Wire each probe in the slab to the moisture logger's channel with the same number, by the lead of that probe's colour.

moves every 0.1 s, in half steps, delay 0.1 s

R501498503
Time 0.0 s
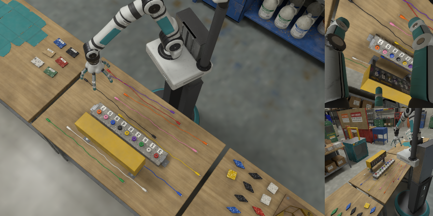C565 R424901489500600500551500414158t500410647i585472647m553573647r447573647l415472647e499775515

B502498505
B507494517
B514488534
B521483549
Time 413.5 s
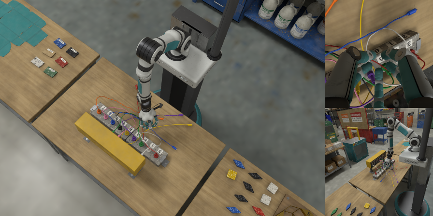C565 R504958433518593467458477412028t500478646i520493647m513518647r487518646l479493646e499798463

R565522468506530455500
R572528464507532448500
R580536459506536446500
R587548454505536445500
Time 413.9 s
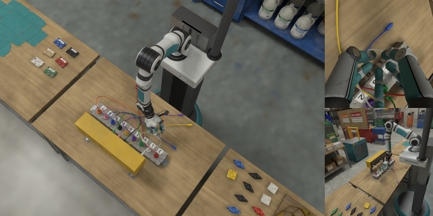C565 R519964425541584465435500424028t500478646i520493647m513518647r487518646l479493646e498807456

R580556459504530454500
R556558472503520472500
R530550485500510488500
R513532494498504496500
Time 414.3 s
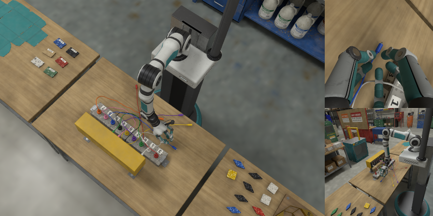C565 R534975417555573459425521437028t500478646i520493647m513518647r487518646l479493646e500826445

R504516498
hold
R499500502500500500500
hold
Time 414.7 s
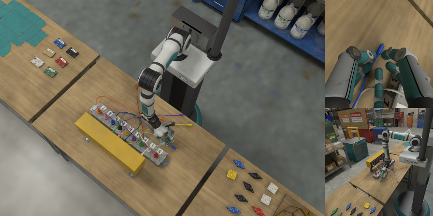C565 R535979416556572458425522437028t500478646i520493647m513518647r487518646l479493646e500832443

hold
R509506493
R519512483
R524516479500498500500
R524514479
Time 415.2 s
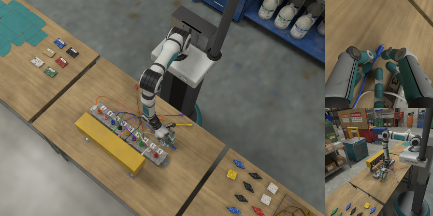C565 R537980414556572458425522437028t500478646i520493647m513518647r487518646l479493646e503833442

R517516487
R512520495
R505518499
R502514501
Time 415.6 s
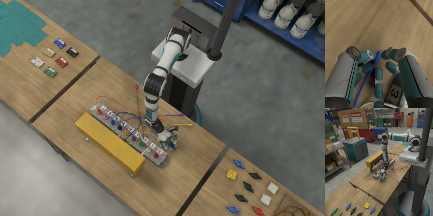C565 R541984411556572459426522437028t500478646i520493647m513518647r487518646l479493646e507838439

hold
R498502503t500501500i498501500m499499500r500499501l500501501
R498502503t500505500i495502500m497496500r501497501l503502501
R498504503i495502500r501497501
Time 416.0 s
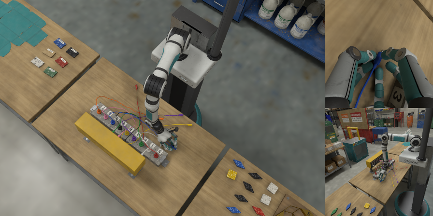C565 R541986410556572459426522437027t500478646i520493647m513518647r489517646l481493646e507840439

R498504503t500505500i494502500m497496500r502496501l503502501
R497504505t500501500i498501499m499499499r499499500l499501500
Rt500504498i493502496m496495497r502496498l504503498
R500502504t500507496i489504494m493491494r504492495l508505495
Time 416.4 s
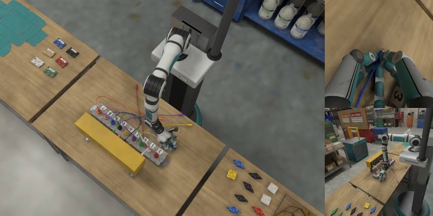C565 R541987411556572459426522437016t500483647i515495647m510514647r493513646l486494646e506840439

R500502504t500507496r504491495l508505495
Rt500505498l507504496
R499500502i495502497r503493496
R501498503t500502499i497501498m498497498r501495497l504503498
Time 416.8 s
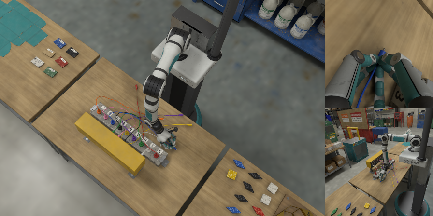C565 R540988411556572459426522437008t500487644i508497644m507510644r494511644l489494644e506841439

R501490503t500501499i498501499m498497499r501496498l503503498
R501480503r501495498
R499472502t500503499i496502498m497496498r502494497l505504497
R499470502t500504498i494502496m496494496r503493496l506504496
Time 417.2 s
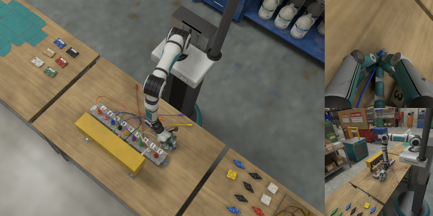C565 R541986411556572459426522437009t500487645i509497644m507510645r494511645l489494645e506839439

R499468502r503493496
R501468503t500504498l507505496
R501472503i495502497r503493496
R501476503
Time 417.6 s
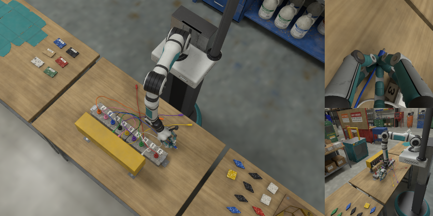C565 R541980411556572459426522437008t500488644i508497644m507509644r494511645l489494644e507833440

R499486502
hold
hold
hold
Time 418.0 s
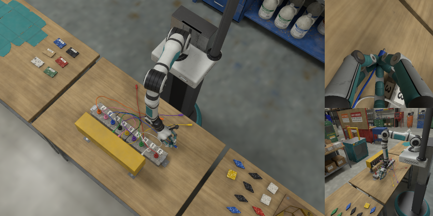C565 R541977411556572459426522437008t500488645i508497644m507509644r494511645l489494644e507830441

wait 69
R497460505497502501500
R486424508496506502500
R452412523499522502500
R418420538505538499500
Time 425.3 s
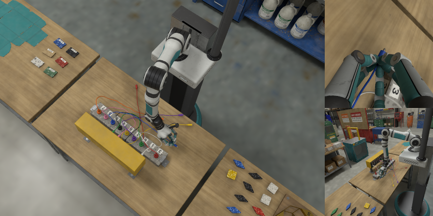C565 R539969411554572457424520438008t500488645i508497644m507509644r494511645l489494644e507823443

R392432546506550497500
R383446550505554499500
R379456552505558499500
R380460550505560499500
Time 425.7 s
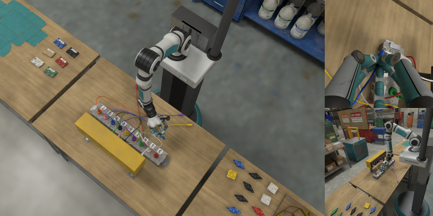C565 R518955419538573444408523467008t500488645i508497644m507509644r494511645l489494644e496807457

R380464550504560500500
R377466551503558502500
R376468553501558503500
R376468550501556503500
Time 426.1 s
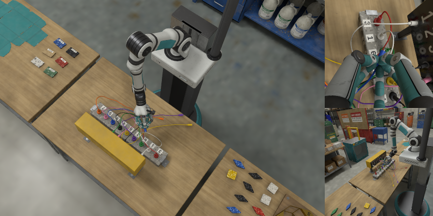C565 R492947430512575435403524509008t500488645i508497644m507509644r494511645l489494644e486798473

R376470550500554504500
R375472547497552505500
R375476547496550507500
R371480545496548507500
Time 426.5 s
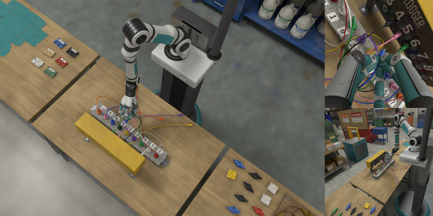C565 R465941440485574435414522546008t500488645i508497644m507509644r494511645l489494644e482793486

R370488544495544509500
R373500542495538509500
R398526528497528505500
R426550512499518502500
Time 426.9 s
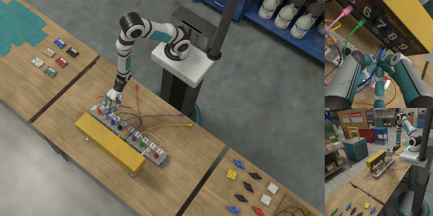C565 R437939450462571441431521569008t500488645i508497644m507509644r494511645l489494644e477794494

R459556499
R482548492501502498500
R497532494
R500518496
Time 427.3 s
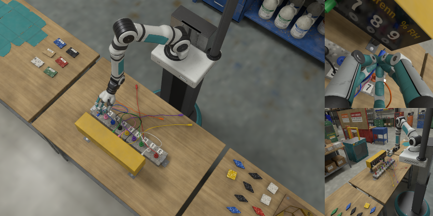C565 R426949451457571444437521575008t500488645i508497644m507509644r494511645l489494644e469804493

R501506498
R502502501
hold
hold
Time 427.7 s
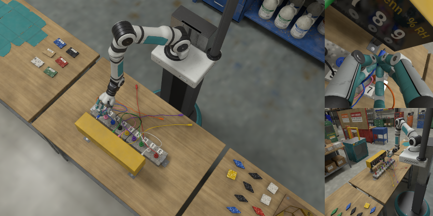C565 R426952450457571444437521575008t500488645i508497644m507509644r494511645l489494644e468807492

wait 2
R497500494503500499500
R492500486
R490500482
R490498485501498498500
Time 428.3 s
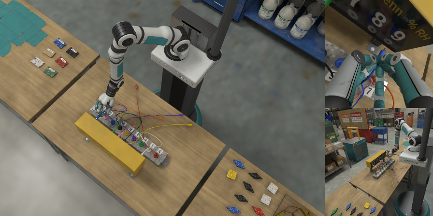C565 R425952448458572445437520575008t500488645i508497644m507509644r494511645l489494644e468807490

R491498488
R492498490500500500500
R495498493
R495498493
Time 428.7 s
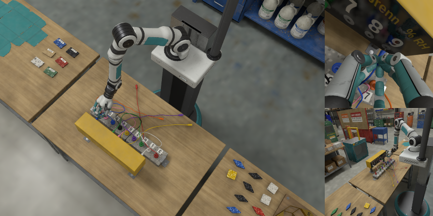C565 R423953445459573445437520575008t500488645i508497644m507509644r494511645l489494644e469808489

R496496495
R496496495
R496496495
R496496495
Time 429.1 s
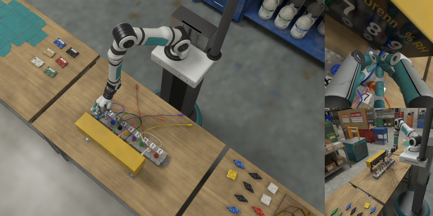C565 R422952444459573445437520575008t500488645i508497644m506509644r494511645l489494645e469808489

hold
hold
hold
hold
R493496496
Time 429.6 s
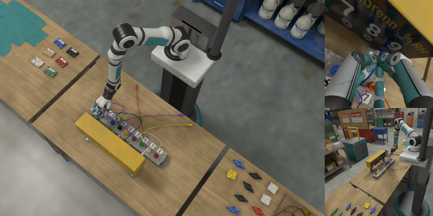C565 R422952444459573445437520575008t500488645i508497644m506509644r494511645l489495645e469807488

R492494493
R492494490
R490494489
R490496489
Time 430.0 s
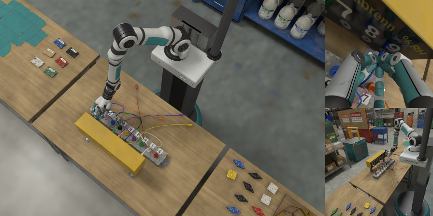C565 R421952444459573445437520575008t500488645i508497644m506509644r493511645l489495645e469807488

R489494487t500502500i498501499m498497499r502495498l504503498
R488494486
R486494485t500502499
R488494486
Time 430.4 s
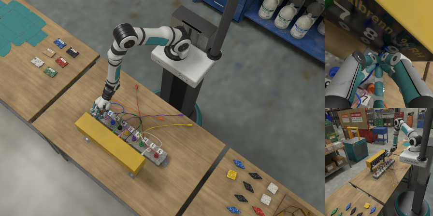C565 R421952443459573446437520575010t500488645i509497644m505510645r490512646l485495646e470807488

R489492487r506493496l508502496
R491490488
R491490488t500499500i500500501m501499499r505496497l506501497
R493492491i500500501m501499500l505502498
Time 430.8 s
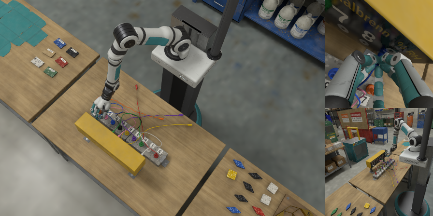C565 R420951442459573446437520575010t500488645i509497644m505510645r490513647l485495646e470807488

Ri499500500
R494492494t500502499i497501498m500497499r506494496l508502497
R494494494t500503498i496501497m499496497r507492495l509502495
Rl510502495
Rt500501500i500500499m501499500r505495497l506501497
hold
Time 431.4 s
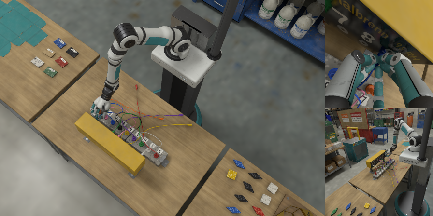C565 R420950442459573446437520575012t500487645i509497644m505510644r489513647l483495647e470806488

R496494495t500499501i502500501m502501501r503496498l505501498
R500494500t500495501i506498502m504504501r501500499l501500499
R502494504t500492501i510497502m506507502r499503499l497498499
R507492509t500493501i510497502m506507502r498504500l496498500
R514486520r498504500l496498500
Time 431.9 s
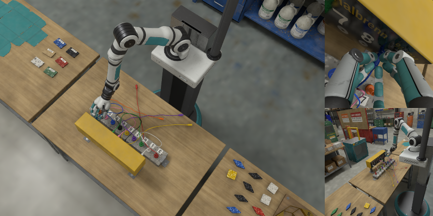C565 R420949442459573445437520575021t500481646i516495646m510515646r489515646l482494646e470806488

R522476529m502502500
R531464539l499500500
R535454546
R527464537
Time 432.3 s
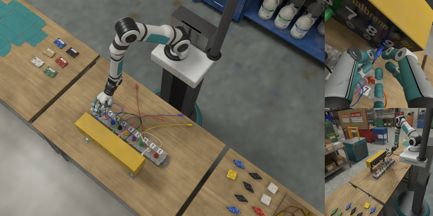C565 R425944449458572445437520575027t500478647i521493647m513518646r487518647l479493647e472801492

R511484516
hold
hold
R502498501
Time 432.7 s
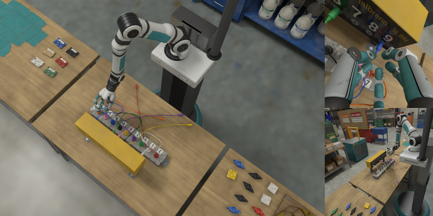C565 R427941452458573445437520575027t500478647i521493647m513518646r487518647l479493647e475796495

hold
hold
R503498502
hold
hold
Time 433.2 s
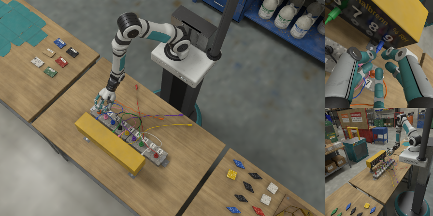C565 R428941452458573445437520575027t500478647i521493647m513518646r487518647l479493647e475796495

R517468507500498500500
R538442515500492500500
R578456513500476500500
R613492508500460500500
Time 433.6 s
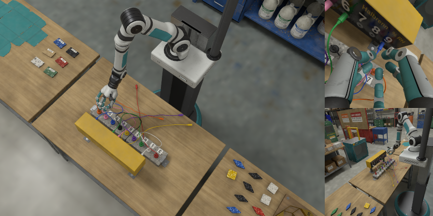C565 R433933453461572443433520572028t500478647i521493647m513518646r487518647l479493647e479790497

R628516503498446499500
R628526499498440499500
R624532498499438497500
R619534498499436497500
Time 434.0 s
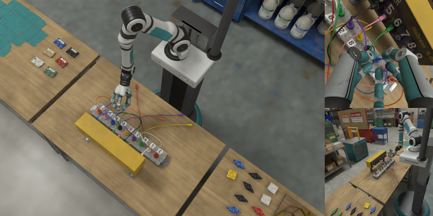C565 R460937453485572433411520541028t500478647i521493647m513518646r487518647l479493647e480789499

R615534498500434500500
R613534497500434500500
R610534498499434497500
R607534496499434497500
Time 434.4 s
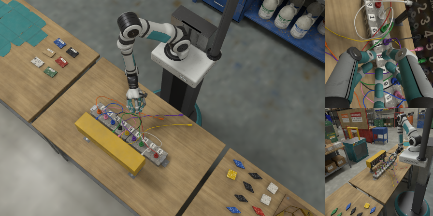C565 R485944452517573434402520497028t500478647i521493647m513518646r487518647l479493647e475796495

R604534496501434498500
R607534496501434498500
R607534496500436500500
R610536495500436500500
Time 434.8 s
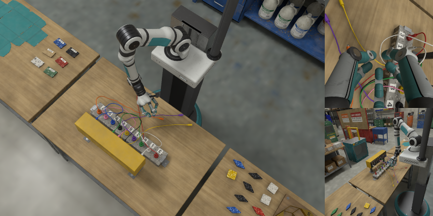C565 R508951451547572450415521452028t500478647i521493647m513518646r487518647l479493647e475803483

R614538495501436498500
R619540495501436498500
R621544495498438499500
R622548493498442499500
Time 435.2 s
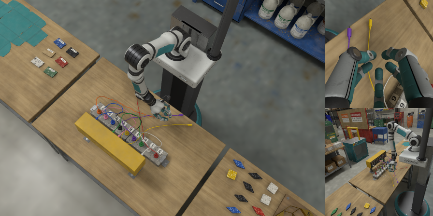C565 R533960451565572477446522419028t500478647i521493647m513518646r487518647l479493647e485812462

R616556496501450498500
R602562497501460498500
R567556500498476499500
R531542502
